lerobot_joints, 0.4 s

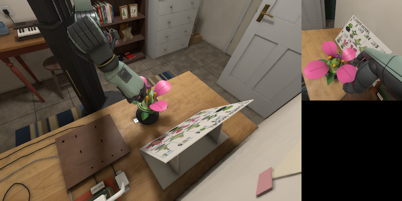R joints 57 25 90 23 -99 -32, 453 -411 1053, -15 21 -97, 95 -24 -20, 43, tips 20 13 149, 19 97 150, 8 54 76, -13 52 68. Torso joints 829. Base. Camera 591 -754 1470, -10 62 -78, 98 21 4
{"j1.pos": 57.4, "j2.pos": 24.6, "j3.pos": 89.5, "j4.pos": 23.2, "j5.pos": -99.2, "j6.pos": -32.2, "grip.pos": 38, "thumb_x.pos": 19.7, "thumb_y.pos": 12.7, "thumb_z.pos": 148.6, "index_x.pos": 19.3, "index_y.pos": 96.8, "index_z.pos": 149.8, "middle_x.pos": 8.3, "middle_y.pos": 53.8, "middle_z.pos": 76.0, "ring_x.pos": -13.3, "ring_y.pos": 51.8, "ring_z.pos": 67.7, "t1.pos": 828.9, "forward.pos": 0.0, "left.pos": 0.0, "turn_left.pos": 0.0}

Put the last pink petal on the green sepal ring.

{"j1.pos": 56.9, "j2.pos": 23.7, "j3.pos": 87.4, "j4.pos": 23.2, "j5.pos": -96.4, "j6.pos": -33.0, "grip.pos": 25, "thumb_x.pos": 20.4, "thumb_y.pos": 23.6, "thumb_z.pos": 147.8, "index_x.pos": 20.3, "index_y.pos": 86.6, "index_z.pos": 149.0, "middle_x.pos": 8.3, "middle_y.pos": 53.8, "middle_z.pos": 75.9, "ring_x.pos": -13.3, "ring_y.pos": 51.9, "ring_z.pos": 67.7, "t1.pos": 828.9, "forward.pos": 0.0, "left.pos": 0.0, "turn_left.pos": 0.0}
